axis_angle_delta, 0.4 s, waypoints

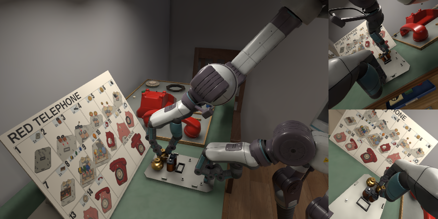R 712 -66 53, 4 -3 -100, 88 -47 5, 9, tips 20 41 153, 34 69 154, 9 72 155. L 624 79 24, 20 -18 -96, -75 60 -27, 0, tips 30 -54 100, 25 -62 154, 8 -54 93. Base. Camera 925 522 503, -31 -84 -44, -94 34 1

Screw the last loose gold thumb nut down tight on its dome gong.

right position: 0.1 0.1 0.7; rotation: 0.01 0.00 1.00 31.3; gripper: 2.0; thumb: 0.1 -0.4 0.0; index: 0.0 0.8 0.0; middle: 0.0 0.7 -0.1
left position: 0.1 0.0 -0.7; rotation: 0.46 0.18 0.87 0.8; thumb: 0.0 -0.1 0.0; index: -0.1 -0.7 0.1; middle: 0.0 0.0 0.0
base: 0.0 0.0 0.0
